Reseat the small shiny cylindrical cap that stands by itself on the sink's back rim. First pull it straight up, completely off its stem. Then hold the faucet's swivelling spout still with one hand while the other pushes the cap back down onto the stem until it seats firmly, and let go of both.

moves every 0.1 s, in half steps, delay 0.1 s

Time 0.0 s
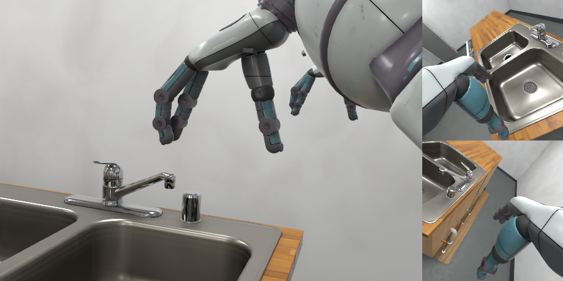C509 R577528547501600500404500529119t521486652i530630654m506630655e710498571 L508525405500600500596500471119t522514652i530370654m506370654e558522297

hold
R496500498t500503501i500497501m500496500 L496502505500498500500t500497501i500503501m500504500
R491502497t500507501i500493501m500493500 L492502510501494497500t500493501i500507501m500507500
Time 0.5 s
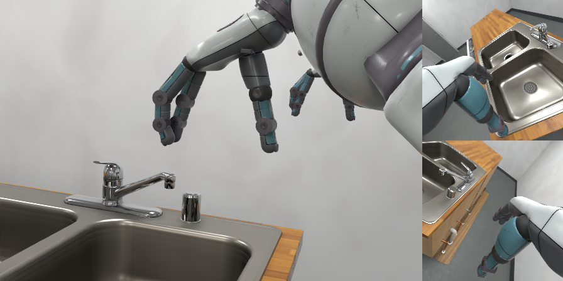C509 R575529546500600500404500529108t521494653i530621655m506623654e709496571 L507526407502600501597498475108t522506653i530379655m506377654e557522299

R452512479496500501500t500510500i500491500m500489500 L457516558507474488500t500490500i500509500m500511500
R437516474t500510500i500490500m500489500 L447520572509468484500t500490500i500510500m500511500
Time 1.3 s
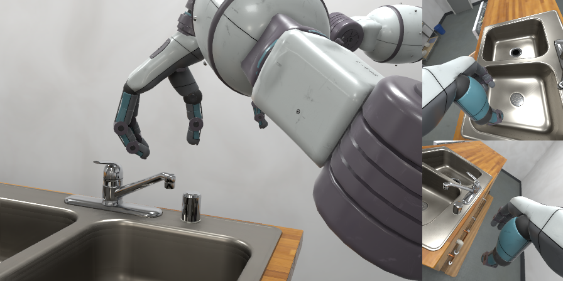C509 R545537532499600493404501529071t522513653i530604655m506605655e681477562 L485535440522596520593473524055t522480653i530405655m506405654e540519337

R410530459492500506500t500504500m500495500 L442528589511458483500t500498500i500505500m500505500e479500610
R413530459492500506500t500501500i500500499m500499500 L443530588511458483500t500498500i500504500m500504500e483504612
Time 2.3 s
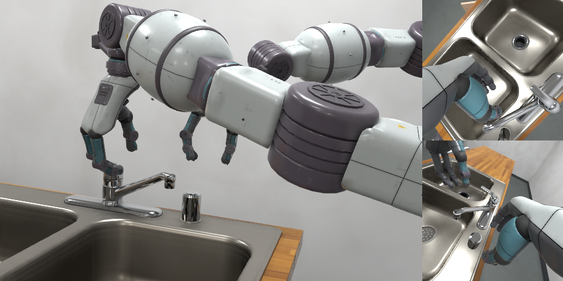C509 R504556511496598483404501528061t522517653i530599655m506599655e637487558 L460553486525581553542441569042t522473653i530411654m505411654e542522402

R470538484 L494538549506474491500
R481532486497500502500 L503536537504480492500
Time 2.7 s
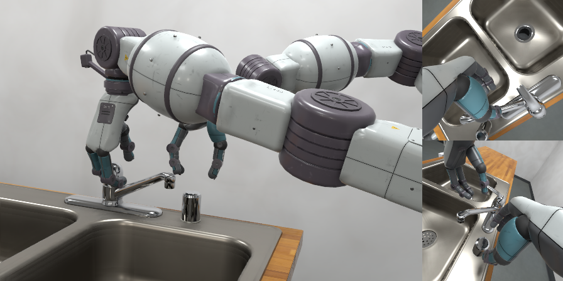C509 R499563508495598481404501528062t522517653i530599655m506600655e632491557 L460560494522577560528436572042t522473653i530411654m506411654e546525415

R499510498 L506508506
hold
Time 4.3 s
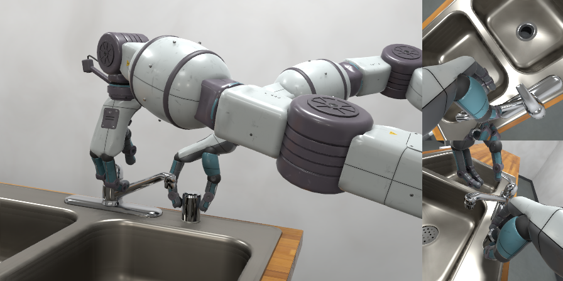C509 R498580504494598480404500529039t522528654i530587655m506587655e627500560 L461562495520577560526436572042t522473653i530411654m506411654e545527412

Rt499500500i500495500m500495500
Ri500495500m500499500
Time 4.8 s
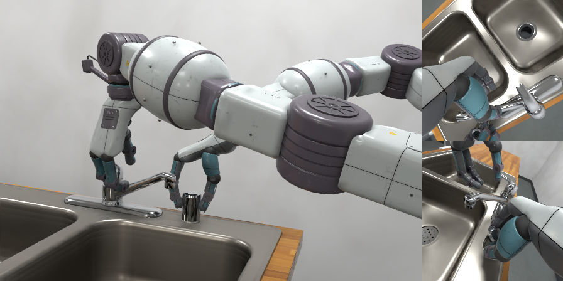C509 R498580504494598480404500529033t522529653i530582654m506584655e627500560 L461562495520577561526436572042t522473653i530411654m506411654e545527412

Rt502528492i500484495m500491497
R500496500t502528492i499483495m500490497 L502502503499500498500
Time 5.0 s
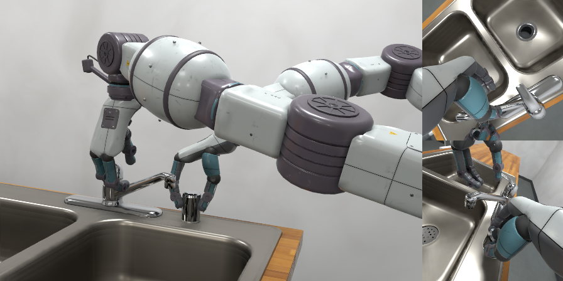C509 R498580504494598480404500529032t522531653i530582654m506584654e627500560 L461561495520577561526436572042t522473653i530411654m506411654e545527412

R498488501t502527492 L507506507501498497500
R498476501t502529491i499482494m501489496 L514510514
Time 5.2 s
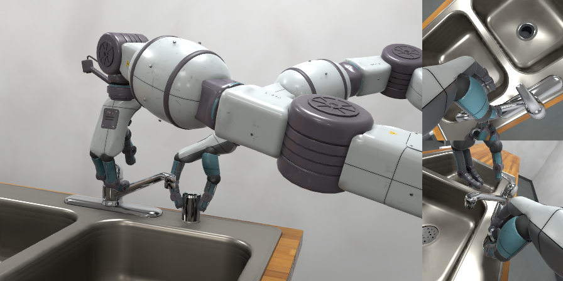C509 R498579504494598480404500529032t522531653i529582654m505584655e627499559 L461562496521577561525436573042t522473653i530411654m506411654e545527413

R500466500t503533489i500479493m501488495 L521516517
R502458499t502529491i500482494m501489496 L525522519e488512482
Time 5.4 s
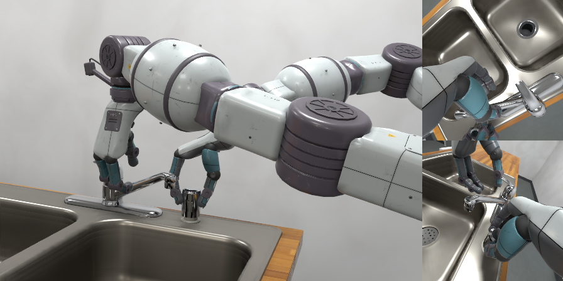C509 R498576504494598480404500529030t522531653i530581654m506584654e628498559 L463563498521577561525436573042t522473653i530411654m506411654e544528411

R502450499t501527492i500485495e511486498 L527528523t500495500i500503500m500502500e489514481
R500444500 L523528521t500499500i500501500
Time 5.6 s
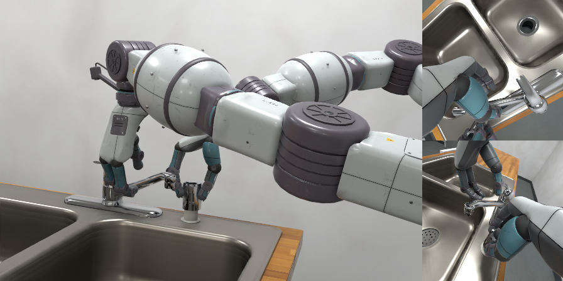C509 R497570504493598480404500528031t522531653i530580654m506584654e629496559 L466566500520577561525436572040t522472653i530411654m506411654e543529409

R503454501 L521528513t499497500i500504500m500504500
R497452499 L511510509t499496500i500504500m500505500
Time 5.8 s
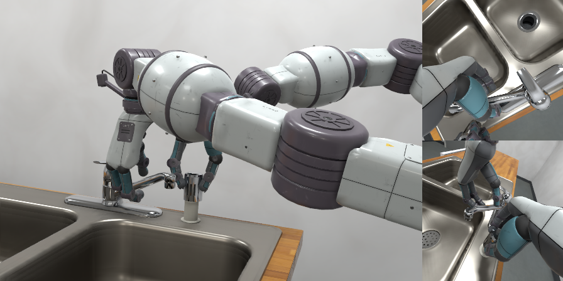C509 R498565504494598480404500529031t522531653i530580654m506584654e630495559 L468569502520577561525436573037t522471653i530413654m506413654e542532407

R501470497 L508508504i500504500m500505500
R502482499 L504504502t500496500i500504500m500505500
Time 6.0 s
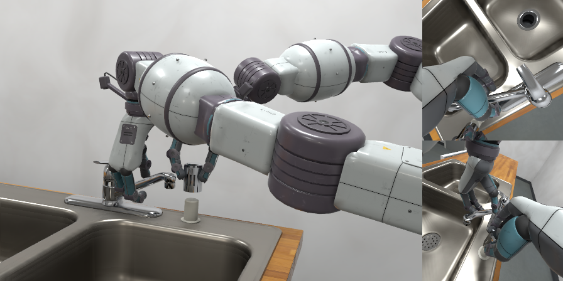C509 R498561504494598480404500529031t522531653i530580654m506584654e630494558 L469570502521577561525436573031t521468653i530416654m506417654e542532407

Lt500496500i500504500m500505500
Li500504500m500505500
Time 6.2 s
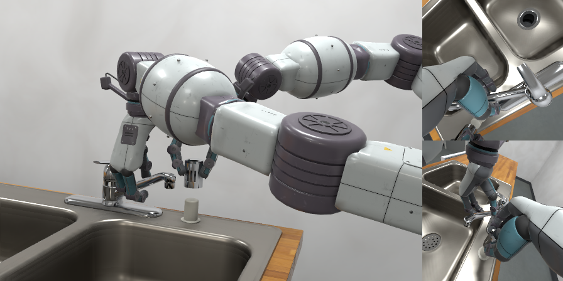C509 R498560504494598480404500528031t522531653i530580654m506584654e630493558 L469570503521577561525436572026t521465653i530418654m506420654e542532407

L500500500t500496500i500504500m500505500
Lt500496500i500504500m499505500
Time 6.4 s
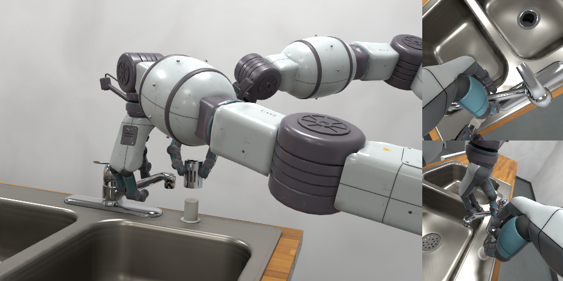C509 R498561504494598480404500528031t522531653i530580654m506584654e630494558 L469570503521577561525436572021t521463653i530421654m506423655e541532407

Lt500496500i500505500m499505500
Lt500496500i501500500m500505500
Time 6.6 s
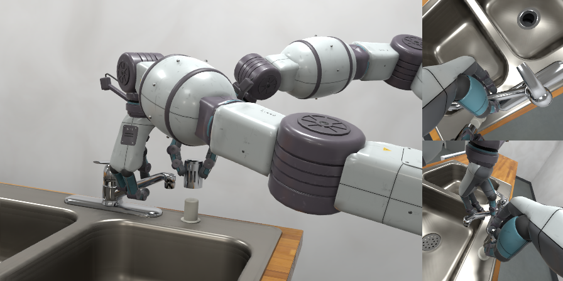C509 R498561504494598480404500529031t522531653i530580654m506584654e630494558 L469570502521577561525436572016t521461653i530422655m505426655e541532407

Lt500499499i500502499m500501499
Lt501492498i500506498m501503498
Lt501486496i499511497m500505497
Lt501484495i500512496m500506497
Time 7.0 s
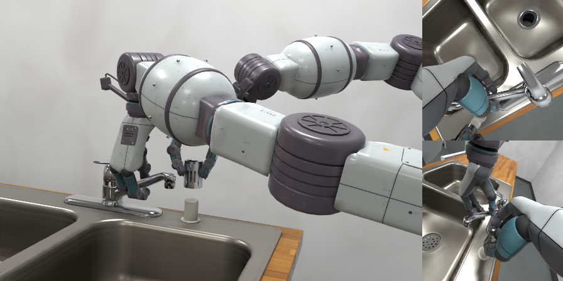C509 R498561504494598480404500529031t522531653i530580654m506584654e630494558 L469570503521577561525436572014t521459653i530423654m505426654e541533407

hold
Lt502484495i500512496m501506497
Lm501506498
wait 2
R500508500
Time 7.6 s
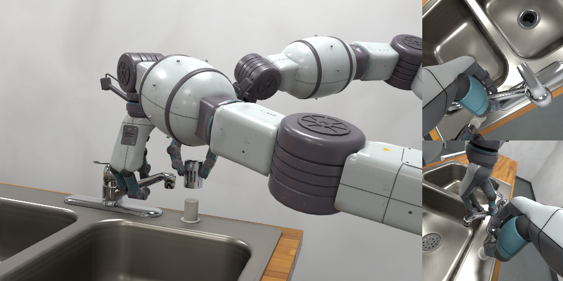C509 R498561504494598480404500529031t522531653i530580654m506584654e630494558 L469570503521577561525436572013t522459653i530423654m506427655e541533407

R499520503
R499534503
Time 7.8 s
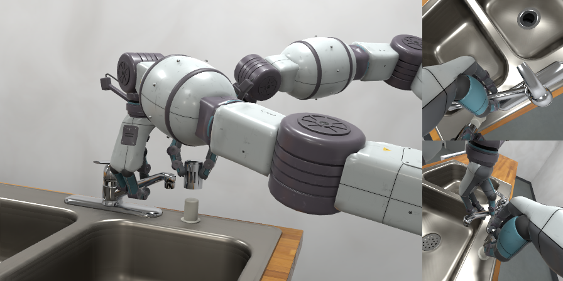C509 R498563504494598480404500529031t522531653i530580654m506584654e630494558 L469570503521577561525436572013t522459653i530423654m506427655e541533407

R498542501
R499548498
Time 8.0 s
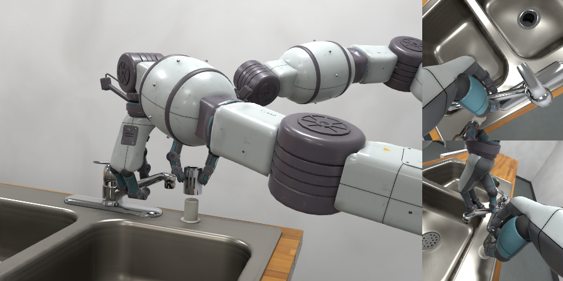C509 R498567504494598480404500529031t522531653i530580654m506584654e629495558 L469570503521577561525436573013t522459653i530423654m506427655e541533407

R500552500
R501550502
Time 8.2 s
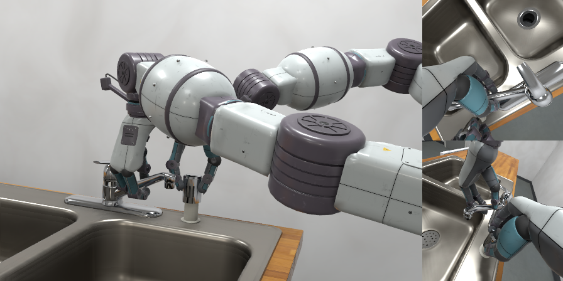C509 R497572504494598480404500528031t522531653i530580654m506584654e628497559 L469570503521577561525436572013t522459653i530423654m506427655e541533407

R501544502
R500536500t501528491i499484495m501488496
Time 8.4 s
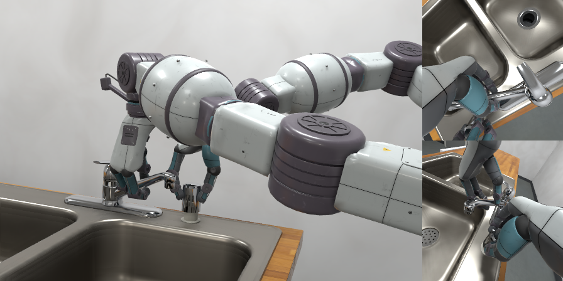C509 R497577504494598479404500529031t522531653i530580654m506584654e627498559 L469570503521577561525436572013t522459653i530423654m506427655e541533407

R501532502t502532489i499482494m501487495
R501524502t502536488i499479493m501486495e496514505
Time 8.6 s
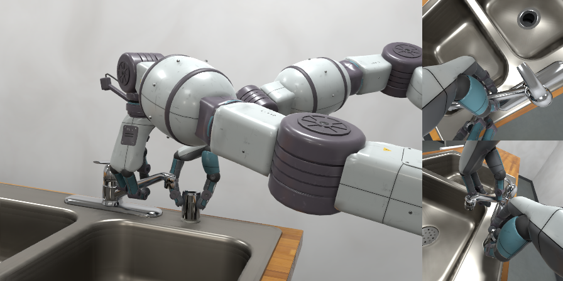C509 R497580504494598479404500528030t522531653i530580654m506584654e627499559 L469570503521577561525436572013t522459653i530423654m506427655e541533407

R501522502t501532490i499482494m500487496
R501524504t502535488i499479493m500486495
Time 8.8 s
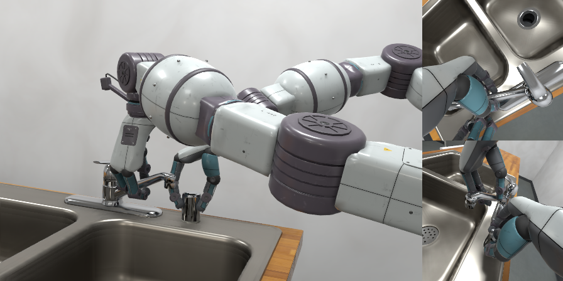C509 R497580504493598479404499528030t522531653i530580654m506584654e627500560 L469570502521577561525436572013t522459653i530423654m506427655e542533407

R501526504t503538486i499478492
hold
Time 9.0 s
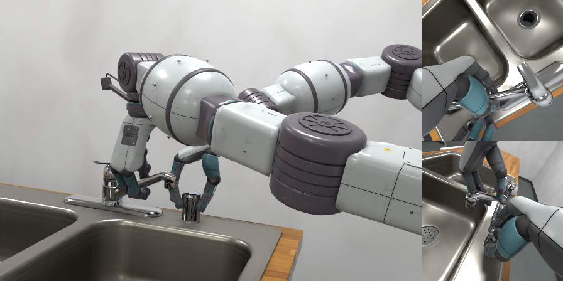C509 R497580504493598479404499528030t523531653i530580654m506584654e627500560 L469570502521577561525436572013t522459653i530423654m506427655e542533407

hold
R501514504t501519495i499489497m500493498 Lt500492498i499506499m500503499
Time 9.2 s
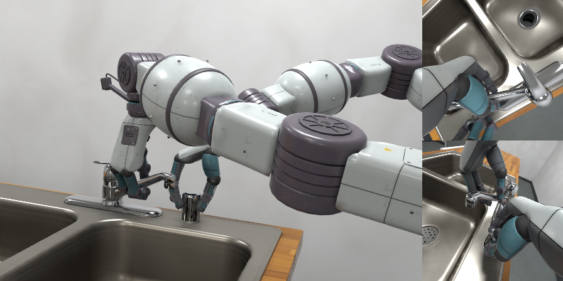C509 R498580504493598479404499528030t523532653i530580654m506584654e627500560 L469570502521577561525436572013t522459653i530423654m506427655e542533407

R501504504t499500500i500499500m500499500 Lt500501500i500501500m500501500
R499502503t500499500i500501500m500501500 Li500499500m500499500
